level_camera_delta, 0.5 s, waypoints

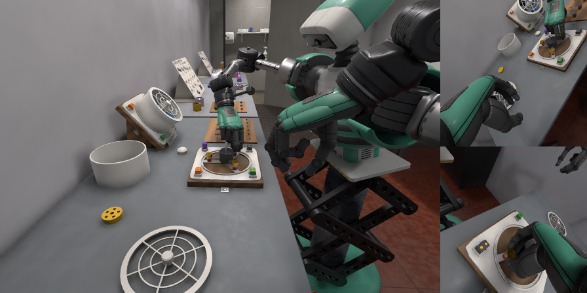R 45 330 681, 0 100 -1, 26 -1 -96, 17, tips 13 30 124, 23 63 125, 6 61 125, -10 41 59, -22 40 54. L 125 188 315, 0 100 1, 87 0 -49, 24, tips 15 -27 124, 24 -67 125, 6 -66 125, -10 -41 66, -21 -39 60. Camera 1237, -1 43 90, 100 1 0

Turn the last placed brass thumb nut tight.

R500501499500387501502t501500500i500502500m500502500r500500500l500500500 L499501500500500500501t500501500m500500500l500500500
